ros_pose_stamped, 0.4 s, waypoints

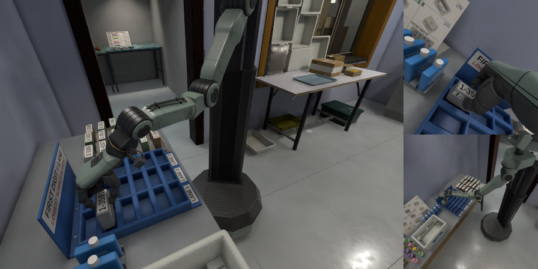R 713 -368 115, 3 -6 -100, 55 -83 6, 15, tips 20 33 149, 20 81 150, 8 54 75, -13 52 67. Base. Camera 1047 -25 587, -84 -12 -54, -13 99 -1
pose: {position: {x: 0.7127, y: -0.3682, z: 0.1152}, orientation: {x: 0.957, y: 0.287, z: 0.005, w: 0.031}}
gripper: {position: 0.0152}
thumb: {thumb_x: 0.0195, thumb_y: 0.0332, thumb_z: 0.1485}
index: {index_x: 0.0202, index_y: 0.0807, index_z: 0.1496}
middle: {middle_x: 0.0083, middle_y: 0.0542, middle_z: 0.0755}
ring: {ring_x: -0.0135, ring_y: 0.0515, ring_z: 0.0673}
base: {forward: 0.0000, left: 0.0000, turn_left: 0.000}

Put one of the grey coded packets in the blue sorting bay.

pose: {position: {x: 0.7127, y: -0.3686, z: 0.0807}, orientation: {x: 0.959, y: 0.282, z: 0.006, w: 0.032}}
gripper: {position: 0.0000}
thumb: {thumb_x: 0.0202, thumb_y: 0.0480, thumb_z: 0.1447}
index: {index_x: 0.0221, index_y: 0.0663, index_z: 0.1457}
middle: {middle_x: 0.0083, middle_y: 0.0534, middle_z: 0.0761}
ring: {ring_x: -0.0134, ring_y: 0.0507, ring_z: 0.0678}
base: {forward: 0.0001, left: 0.0000, turn_left: 0.001}
